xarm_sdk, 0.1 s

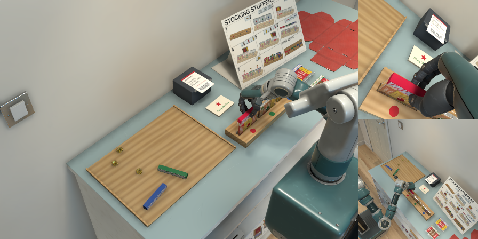R 448 -306 107, -1 1 -100, 100 -4 -1, 11, tips 15 33 124, 23 59 125, 6 60 125, -10 43 56, -22 42 51. Base. Camera -89 588 1149, 48 -49 -73, -72 -69 -2
arm.set_servo_cartesian([448.0, -305.6, 106.6, -179.7, -0.5, 87.5])
arm.set_gripper_position(97)
arm.move_thumb(14.6, 33.4, 124.0)
arm.move_index(22.9, 59.0, 125.3)
arm.move_middle(6.0, 59.7, 124.5)
arm.move_ring(-10.0, 43.1, 55.9)
arm.move_little(-21.7, 41.6, 51.4)
base.move(0.0, 0.0, 0.0)

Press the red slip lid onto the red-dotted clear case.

arm.set_servo_cartesian([447.5, -305.0, 99.9, -179.7, -0.7, 87.4])
arm.set_gripper_position(0)
arm.move_thumb(18.1, 61.8, 112.0)
arm.move_index(20.7, 44.0, 119.4)
arm.move_middle(5.4, 47.8, 118.6)
arm.move_ring(-10.3, 42.6, 56.0)
arm.move_little(-21.2, 41.1, 51.8)
base.move(0.1, 0.0, 0.0)
